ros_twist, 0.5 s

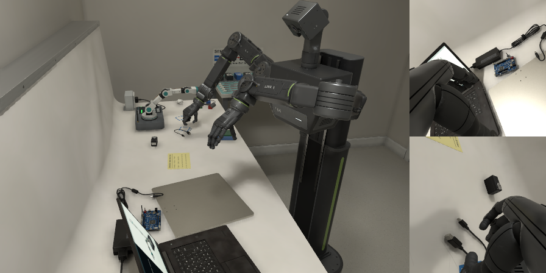R 278 -566 806, 4 -18 -98, 98 17 0, 22, tips 13 16 90, 14 63 92, 5 37 62, -8 34 55, -18 33 50. L 471 52 1027, 0 0 -100, -100 0 0, 81, tips 13 10 103, 18 -89 104, 3 -90 105, -11 -90 102, -24 -88 86. Base. Camera 1019 880 1525, -45 -78 -44, -87 50 1

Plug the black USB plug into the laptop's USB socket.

right_twist: {linear: {x: -0.005, y: -0.006, z: -0.034}, angular: {x: 0.00, y: 0.00, z: 0.00}}
right_gripper: {position: 0.021}
right_thumb: {thumb_x: 0.000, thumb_y: 0.000, thumb_z: 0.000}
right_index: {index_x: 0.000, index_y: 0.000, index_z: 0.000}
right_middle: {middle_x: 0.000, middle_y: 0.000, middle_z: 0.000}
right_ring: {ring_x: 0.000, ring_y: 0.000, ring_z: 0.000}
right_little: {little_x: 0.000, little_y: 0.000, little_z: 0.000}
left_twist: {linear: {x: 0.000, y: 0.000, z: 0.000}, angular: {x: 0.00, y: 0.00, z: 0.00}}
left_gripper: {position: 0.081}
left_thumb: {thumb_x: 0.000, thumb_y: 0.000, thumb_z: 0.000}
left_index: {index_x: 0.000, index_y: 0.000, index_z: 0.000}
left_middle: {middle_x: 0.000, middle_y: 0.000, middle_z: 0.000}
left_ring: {ring_x: 0.000, ring_y: 0.000, ring_z: 0.000}
left_little: {little_x: 0.000, little_y: 0.000, little_z: 0.000}
cmd_vel: {linear: {x: 0.000, y: 0.000}, angular: {z: 0.000}}
